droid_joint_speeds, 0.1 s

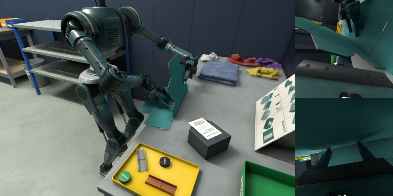R joints 60 21 -111 105 -8 -83 110, 466 -42 818, 86 3 -51, -3 100 0, 80. L joints 42 42 -55 76 134 -61 -1, 501 113 909, 3 -96 -28, -1 28 -96, 0. Torso joints 417. Base. Camera 730 -848 1341, -39 77 -50, 89 45 0

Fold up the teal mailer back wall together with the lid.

[0.00, 0.00, 0.00, 0.00, 0.00, 0.01, 0.00, 0.28, -0.39, 0.21, 0.06, 0.44, -0.02, 0.24, -0.09, 1.00, 0.001, 0.000, 0.000, 0.00]
